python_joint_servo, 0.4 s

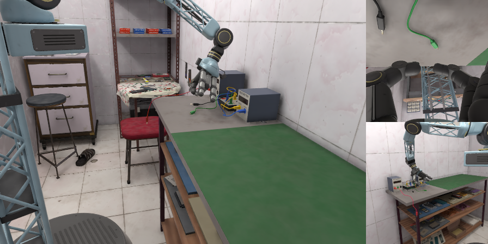R joints -25 76 -52 88 -130 -78 -113, 645 -82 933, -50 7 -86, -32 -94 11, 22, tips 0 -24 158, 30 123 159, 0 21 160, -30 121 160. Torso joints 692. Camera -100 -922 1242, 58 72 -37, 78 -62 2
arm.servo_j([-0.436, 1.322, -0.916, 1.543, -2.271, -1.361, -1.977])
arm.gripper.move(0.022)
arm.move_thumb(0.000, -0.024, 0.158)
arm.move_index(0.030, 0.123, 0.159)
arm.move_middle(0.000, 0.021, 0.160)
arm.move_ring(-0.030, 0.121, 0.160)
torso.move(0.692)

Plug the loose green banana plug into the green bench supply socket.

arm.servo_j([-0.485, 1.342, -0.898, 1.602, -2.344, -1.215, -2.203])
arm.move_thumb(0.000, -0.025, 0.157)
arm.move_index(0.030, 0.125, 0.157)
arm.move_ring(-0.030, 0.125, 0.156)
